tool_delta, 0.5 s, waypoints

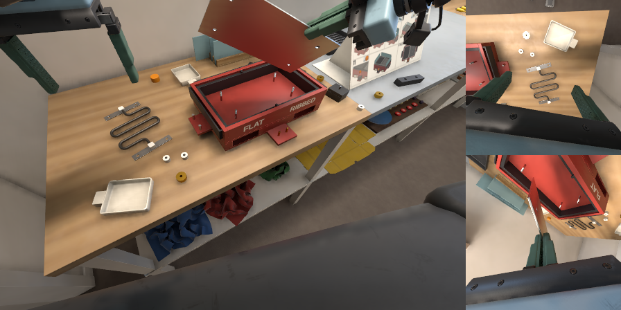R 150 152 391, -62 59 52, -18 54 -82, 2. L -220 171 265, -1 100 0, -97 -1 -24, 110. Base. Head -14 55. Camera 421, 0 82 57, 100 0 0

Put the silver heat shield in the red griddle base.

R556502570529491441498 L500500499 B500500500
